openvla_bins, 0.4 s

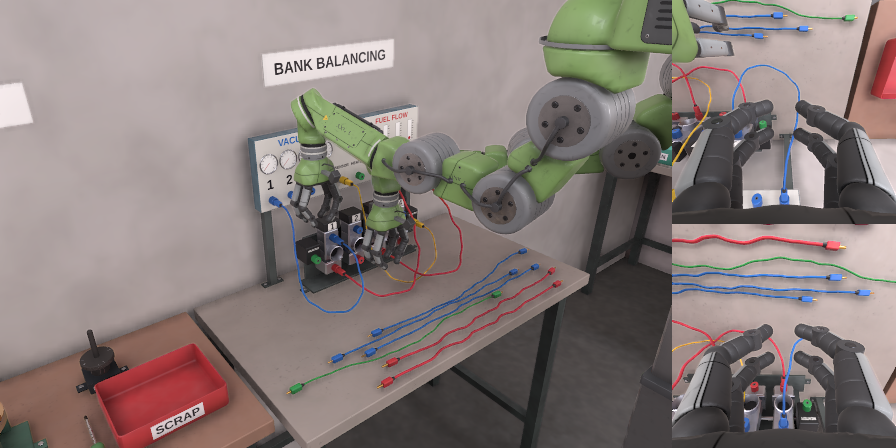R 121 86 1256, 4 91 42, -78 29 -55, 23, tips 19 -20 147, 18 20 146, -18 20 147, -18 -20 147. L -44 -16 1210, 3 91 42, -83 26 -50, 24, tips 19 20 146, 18 -20 146, -18 -20 147, -18 20 146. Base. Camera 1590, -3 -90 -43

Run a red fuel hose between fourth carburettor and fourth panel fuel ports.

156 128 140 128 135 131 47 128 128 128 128 128 128 128 128 128 128 128 128 142 134 110 128 121 126 48 128 128 128 128 128 128 128 128 128 128 128 128 128 128 128
